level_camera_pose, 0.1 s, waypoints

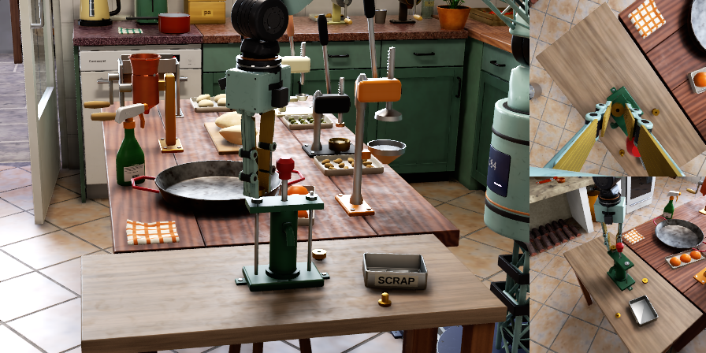R -7 579 1721, 0 100 0, 54 0 84, 32. Camera 1562, 0 31 95, 100 -1 0
R498645680500600500554500584032

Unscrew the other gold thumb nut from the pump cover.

R498645680500600500546500589014
